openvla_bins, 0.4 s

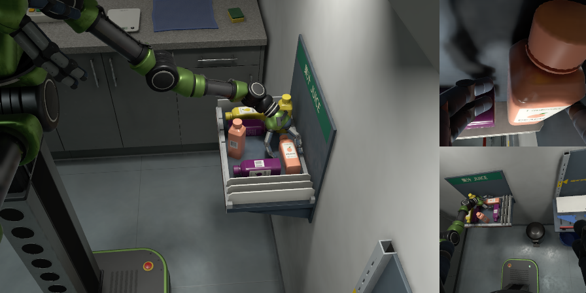R -233 -165 686, 61 32 72, 20 82 -54, 126, tips 0 -75 146, 12 74 147, -12 74 147. L 224 24 1536, 17 98 12, 99 -17 -4, 76, tips 0 63 146, 12 -30 147, -12 -30 147. Base. Camera 2090, 0 -69 -73

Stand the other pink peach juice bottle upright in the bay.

128 128 128 128 128 128 255 128 128 128 128 128 128 128 128 128 128 128 128 128 128 128 121 128 121 128 128 131 128 128 131 128 128 128 128
